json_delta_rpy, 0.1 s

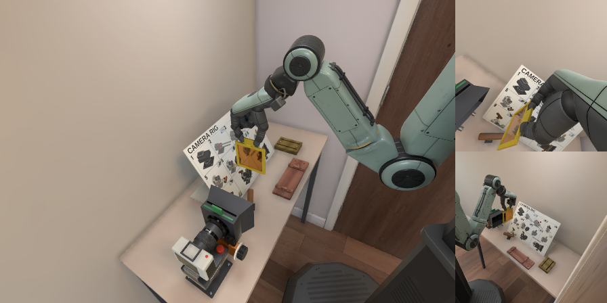R 251 391 332, 1 0 -100, 59 81 0, 15, tips 20 33 148, 21 80 150, 8 54 76, -14 52 67. Base. Camera -256 440 704, 78 3 -63, -4 -99 -10

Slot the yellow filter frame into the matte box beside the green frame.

{"arm": {"position": {"x": -19.0, "y": 13.8, "z": 4.4}, "grip": 0.00}}
